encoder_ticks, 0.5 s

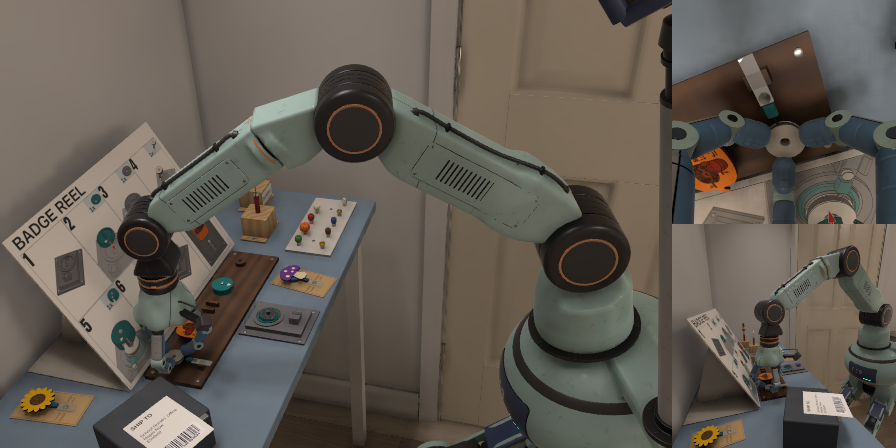R joints 5 40 75 2 53 -26, 581 -56 779, 2 0 -100, 94 33 2, 25, tips 0 -20 133, 18 10 133, -18 10 133. Torso joints 149. Camera 344 822 1578, -4 -84 -54, -100 7 -4
2110,2498,2899,2067,2656,1756,25,0,-20,133,18,10,133,-18,10,133,149

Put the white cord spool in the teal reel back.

2113,2479,2910,2067,2664,1753,10,0,-16,130,11,8,129,-11,7,129,149
